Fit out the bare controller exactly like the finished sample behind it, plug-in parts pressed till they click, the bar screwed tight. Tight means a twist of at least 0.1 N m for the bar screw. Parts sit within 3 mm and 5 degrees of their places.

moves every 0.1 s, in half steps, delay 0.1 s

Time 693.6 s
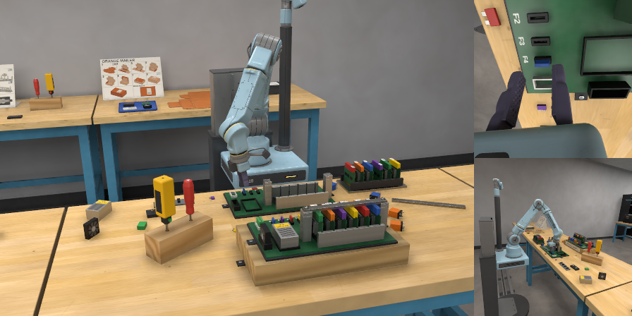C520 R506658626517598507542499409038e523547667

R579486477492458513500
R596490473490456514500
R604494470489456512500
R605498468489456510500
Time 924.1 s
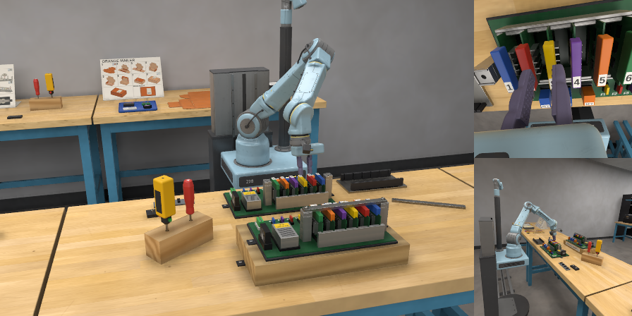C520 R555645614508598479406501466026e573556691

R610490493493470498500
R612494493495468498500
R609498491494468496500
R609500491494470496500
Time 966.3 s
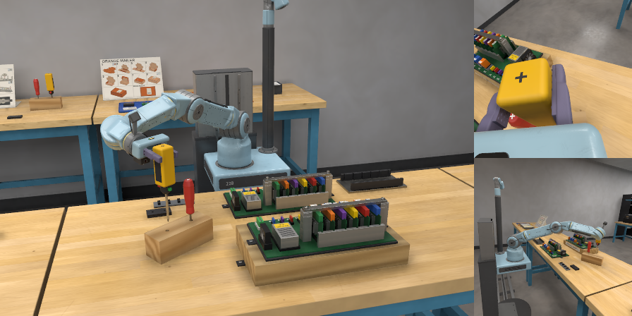C520 R450600531572516433432500427041e455588637

R528418575499484498500
R531430572500484500500
R536440574500484500500
R551458580500486500500
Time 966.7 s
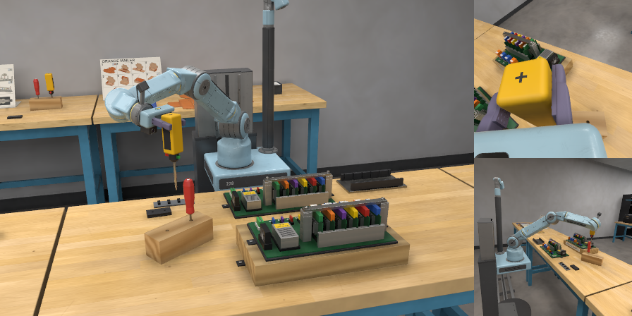C520 R456581549580516442441500419041e461569646

R563474584502486499500
R573482587502484499500
R575486586501484502500
R575488586500484500500
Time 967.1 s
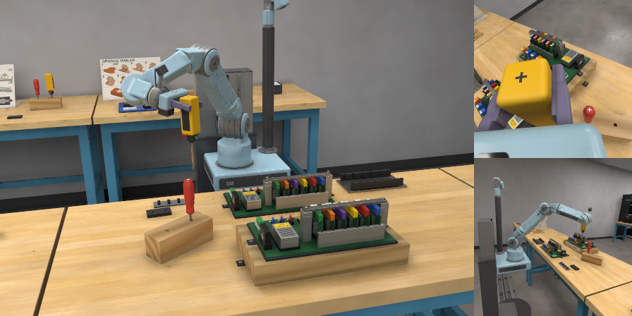C520 R469574567585515450450500414041e469553660

R578488585500484500500
R581494582502484499500
R586498578502484499500
R588498575500482500500
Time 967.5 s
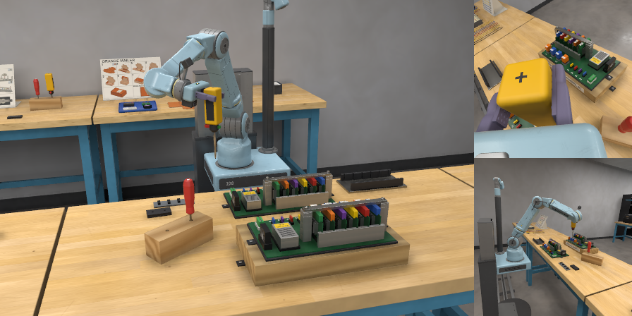C520 R486572585590516460459500409041e477541674

R590498575501482502500
R593500571501482502500
R593500567500482500500
R597500559502482499500
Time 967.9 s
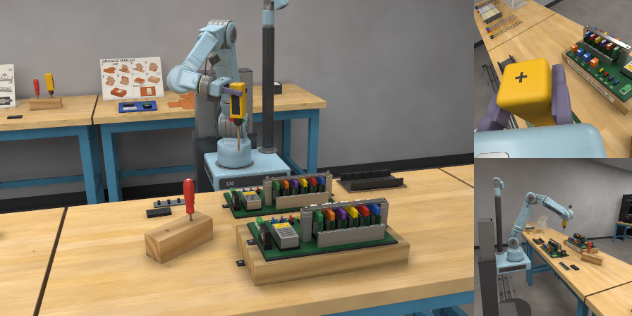C520 R505572602594516471471500404041e484534687

R601502554502482499500
R603500551500484500500
R604500548500484500500
R604502544500482500500
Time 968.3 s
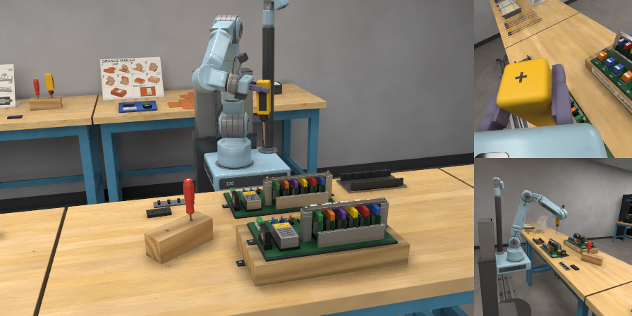C520 R527572614597516483483500401041e490531696

R607506535501482502500
R607508528501482502500
R608512524502482499500
R599518516502482499500
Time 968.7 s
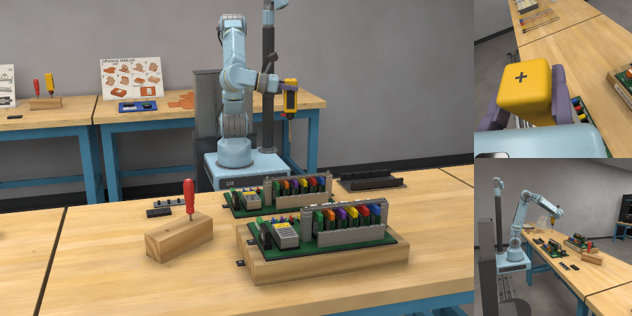C520 R550573622599517496496500400041e494531698

R587524508500484500500
R578542492503482501500
R569558478504480501500
R557562469504482501500
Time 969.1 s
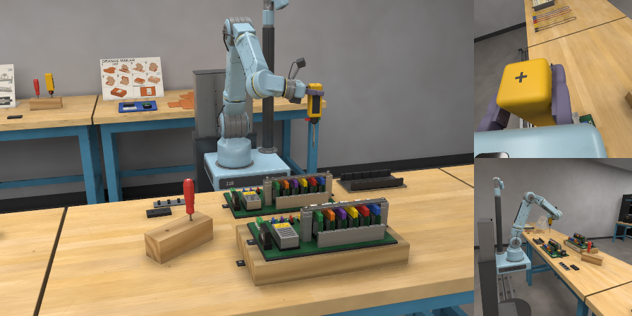C520 R570579624598517510510501400041e500534688

R548558475504486501500
R532546482503490501500
R516534490502494499500
R505516496
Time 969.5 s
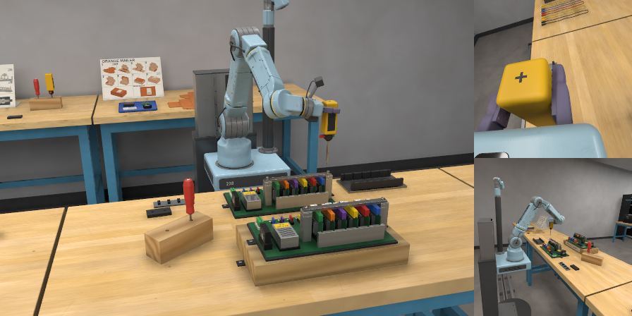C520 R581592618596517521521503402041e506542673

hold
hold
hold
hold
R499504496
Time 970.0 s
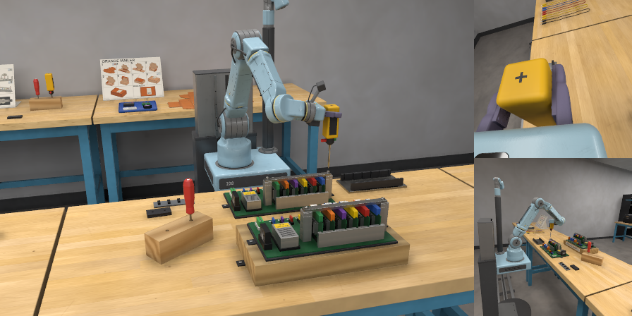C520 R582594618596516522522503403041e506543670

R497510492
R497510492
R497508499
R498508501
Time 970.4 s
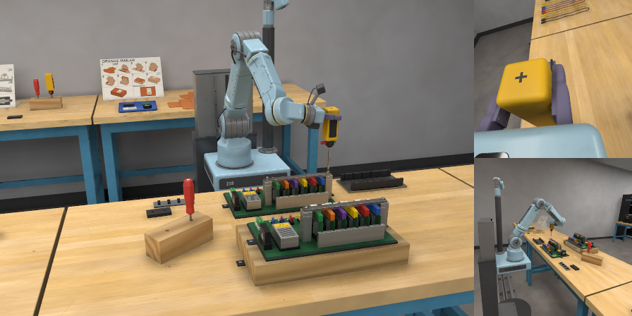C520 R581596617596516522522503403041e507544669

R500510500
R500512500501500502500
R501516502
hold
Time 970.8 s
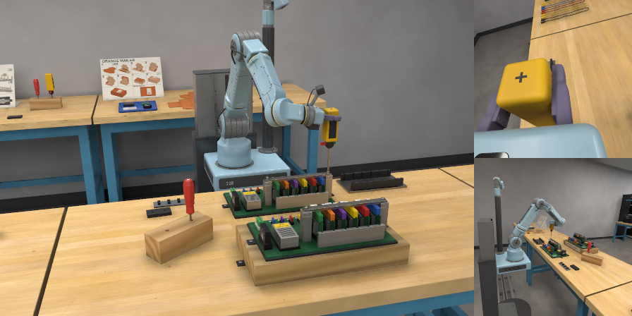C520 R581597617596516522522503402041e507544668

R500518500
hold
hold
hold
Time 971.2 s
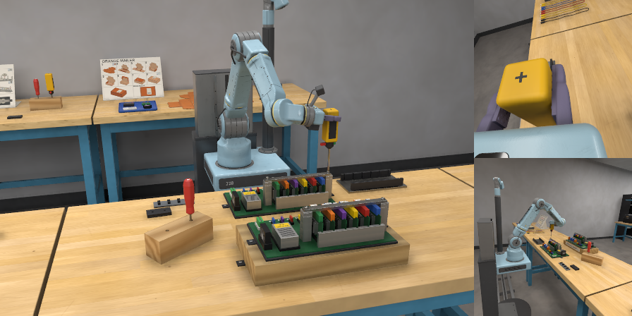C520 R581597617596515522522503402041e507544668

hold
R502516499
R502518499
hold
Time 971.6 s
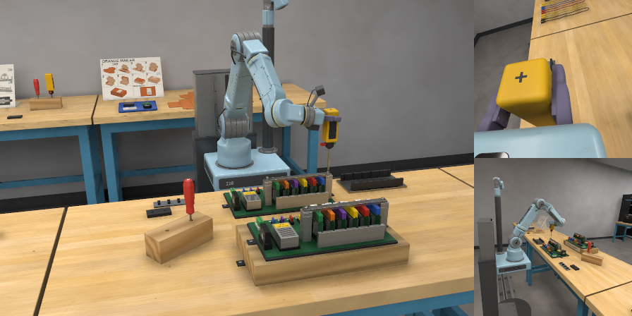C520 R581597617596516522522503402041e507544668

R500518500
hold
R501518502
R501520502
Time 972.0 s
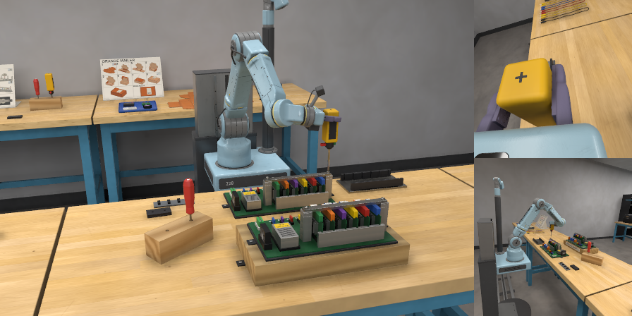C520 R581597617596515522522503402041e507544668

hold
R502520499
R502520499
R500520500
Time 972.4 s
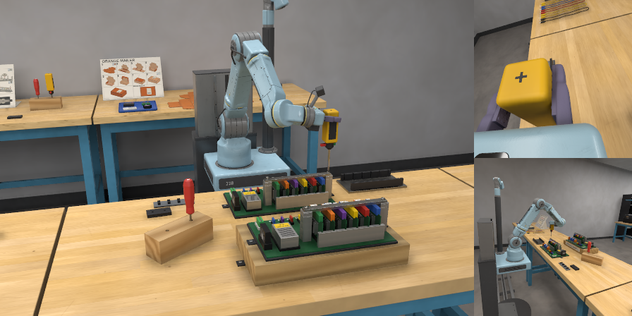C520 R581598617596515522522503402041e507544668

R500522500
hold
hold
R503522501
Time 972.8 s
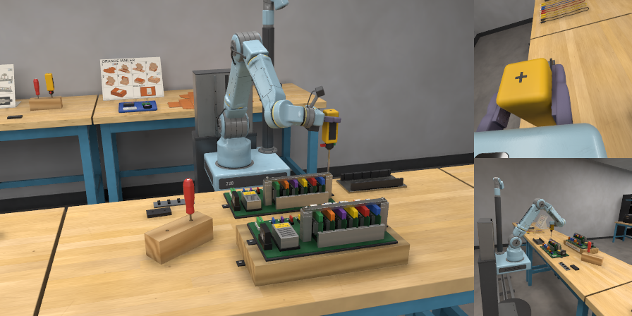C520 R581598617596515522522503402041e507545668

hold
R501524497
hold
hold
R502514499501500504500
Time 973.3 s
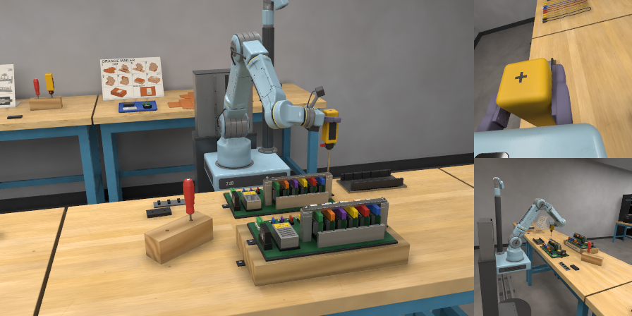C520 R581598617596515524524503403041e507545667

R503504501501498504500
R503496501
R501490502
R498484501
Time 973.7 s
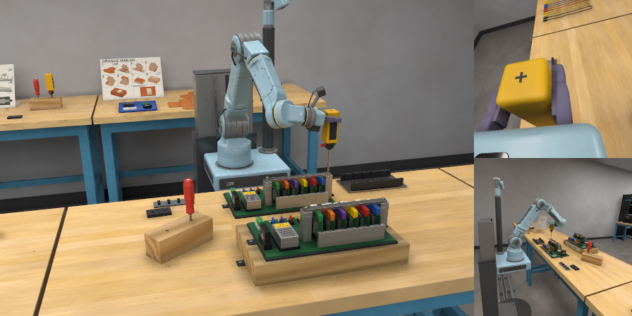C520 R582598617596516525524503403041e507545667

R498484501
R500492500
hold
hold
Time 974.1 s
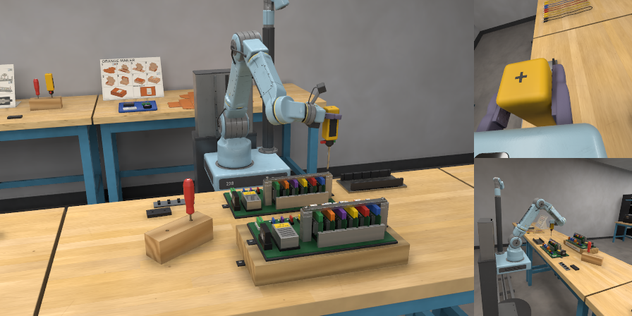C520 R581595617595517525524504403041e507544669

hold
R491488499
R479476495497500499500
R456480490496500499500
R436492486496500499500
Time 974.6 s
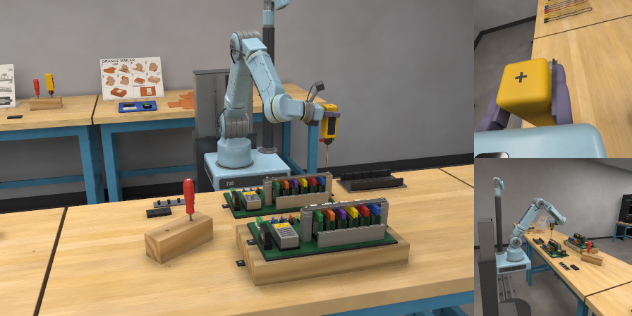C520 R579593616596516525524503403041e505543670

R418498482
R406500480
R401502477500502500500
R399502478
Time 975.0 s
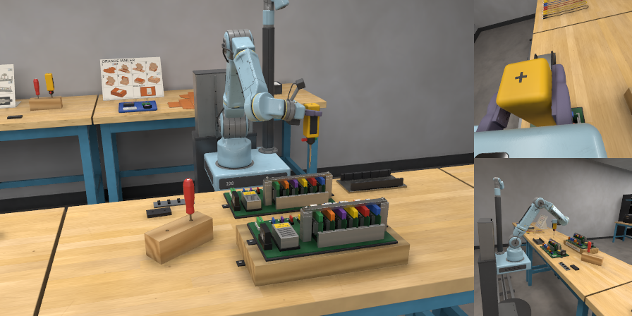C520 R562592613596517524524501403041e498543669

R402500479
R404500479
R415500481502502499500
R429502485503502501500
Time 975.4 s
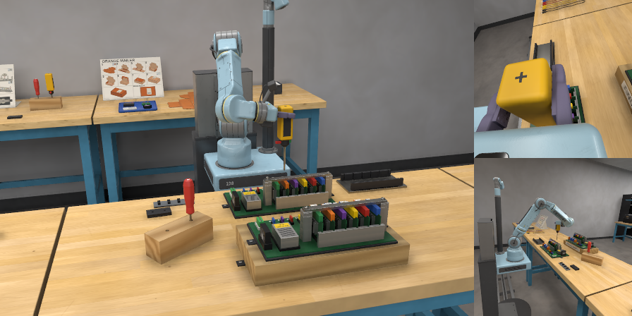C520 R541592608596517523523501403041e488544667

R454508491503500501500
R475514494
R490510497
hold
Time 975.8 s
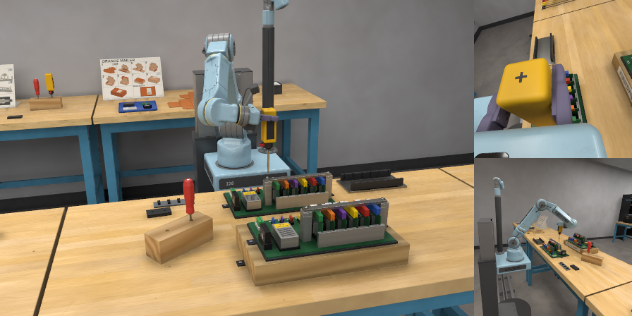C520 R530594605596517523523502403041e483546665

hold
R498504501
R498508501
R498510501
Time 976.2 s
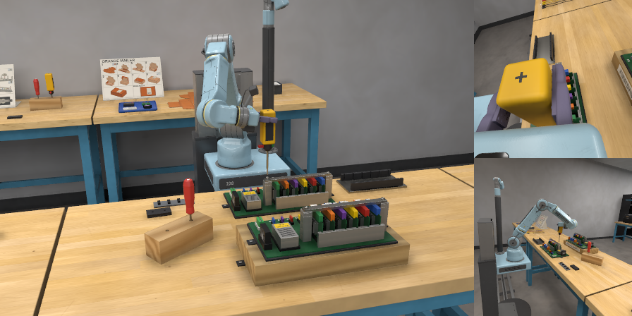C520 R529595605596517523523502403041e483546665

R500508500
R500510500
R500510500
R501510502
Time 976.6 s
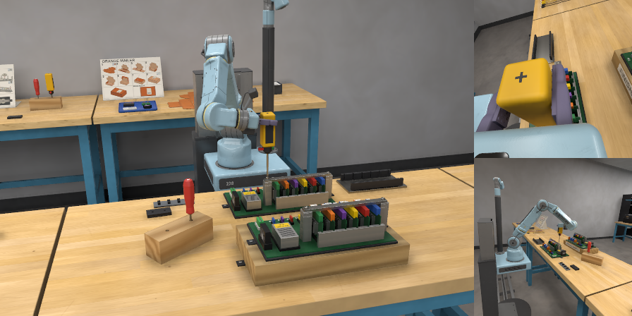C520 R529597605596517522522501403041e482547664

R501514502503500501500
R500516500
hold
hold
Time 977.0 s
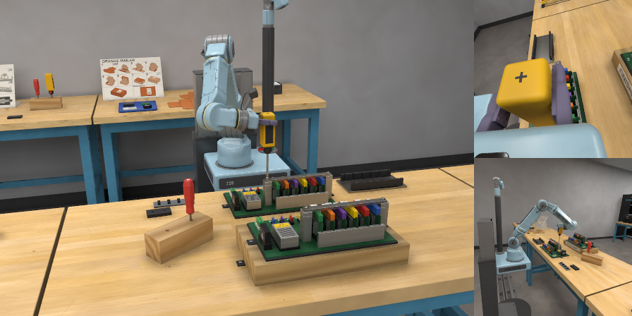C520 R529597605596517522522501403041e482547664

R501516502
hold
hold
hold
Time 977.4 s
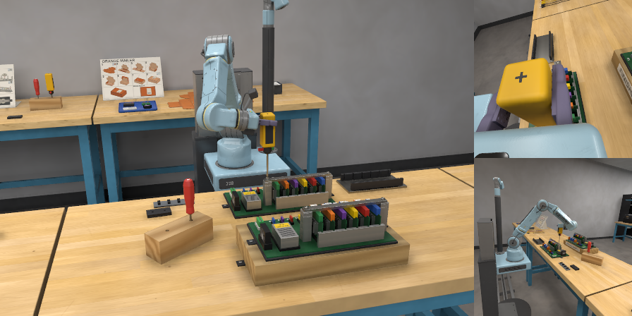C520 R529597605596517522522501403041e482547664

R500516500
hold
R501516502
R501518502
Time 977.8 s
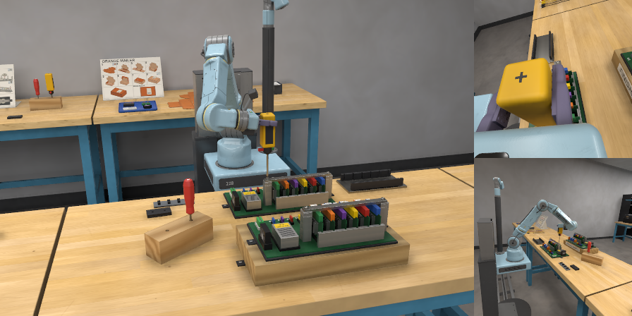C520 R529597605596517522522501403041e482547663

hold
hold
R501518502
R501518502
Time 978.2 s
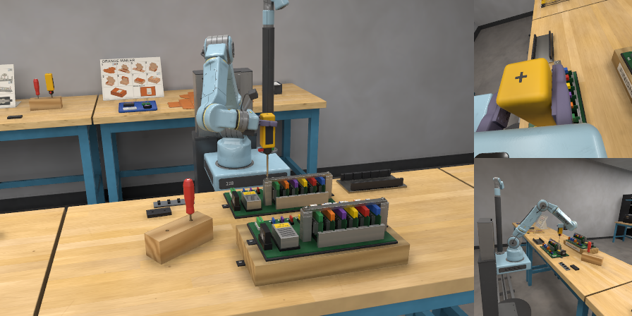C520 R529597605596517522522501403041e482547663

hold
R500520500
hold
hold
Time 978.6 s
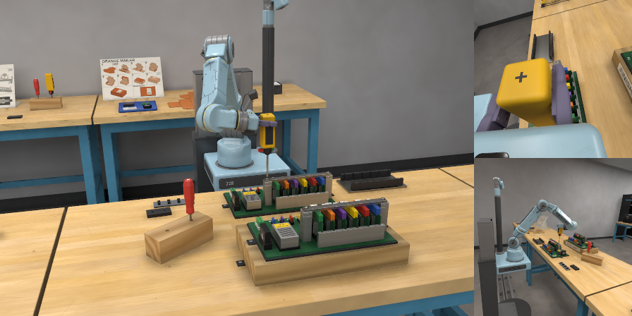C520 R529598605596517522522501403041e482547663

R501520502
R501520502
hold
R500522500
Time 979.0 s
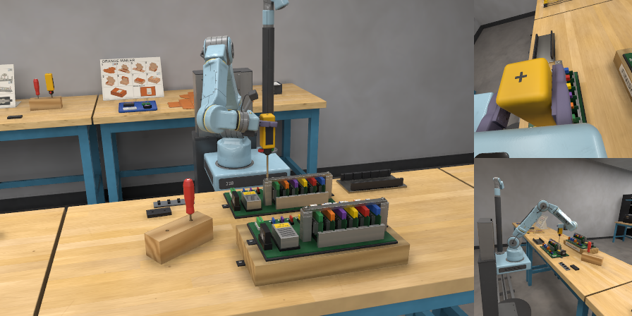C520 R529598605596516524524501403041e482548662

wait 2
R500512500503502503500
R500502500503498503500
R501496502
R499488503
R499482503
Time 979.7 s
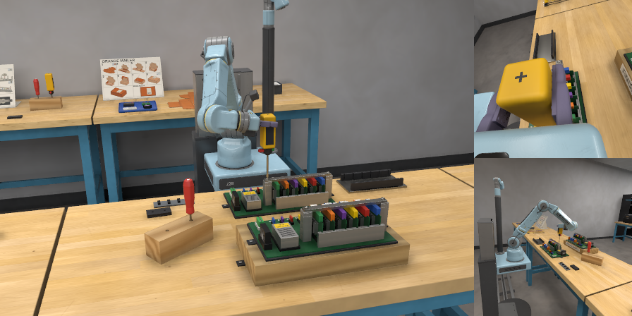C520 R529598605595517525525502403041e482548663

R498484501
hold
hold
R500498500
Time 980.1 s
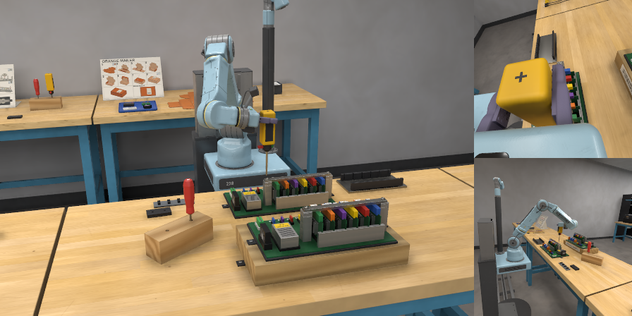C520 R529595606595517525525503403041e482547664

hold
R498496501
R494480502499506498500
R486462503497512499500
R469458502498520501500
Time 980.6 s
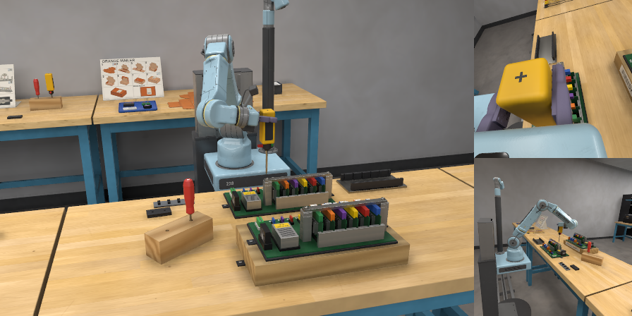C520 R529593605596517523523502403041e482546665

R452464496498526501500
R432474481497528499500
R417482463500528500500
R409490447500528500500
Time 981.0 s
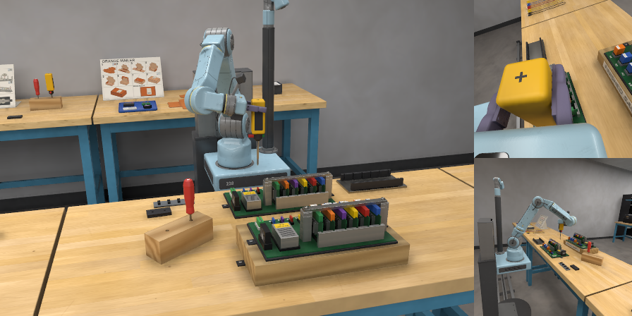C520 R519585604598517505506500400041e481541673

R409494441500528500500
R411498438500528500500
R414500435500526500500
R416500430500526500500
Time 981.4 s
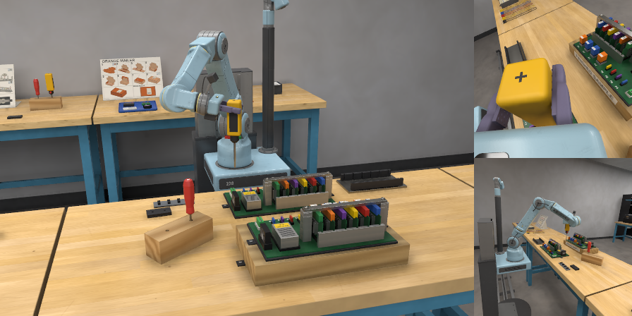C520 R501584593598517487487500401041e475544670

R417500425500526500500
R420500422499526498500
R425500420499526498500
R427500418500524500500
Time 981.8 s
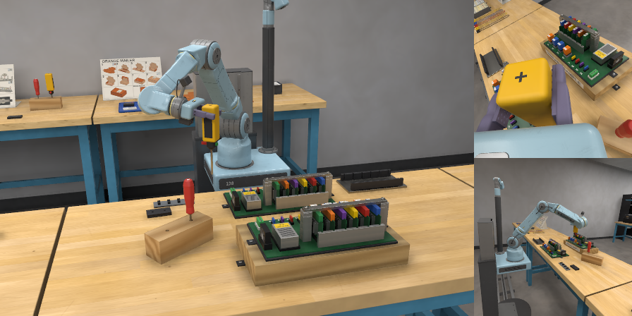C520 R480584575593517467467500406041e469551662

R428502415500524500500
R431506412500524500500
R435510410500524500500
R437516412499524498500
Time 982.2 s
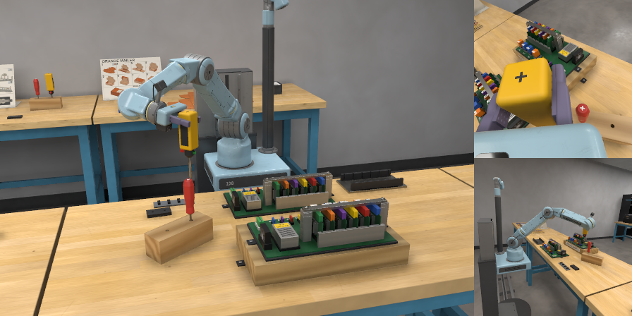C520 R465584557586517451451500413041e463563651

R443522416499522498500
R455536425499522498500
R466552432501524497500
R478558442501522497500
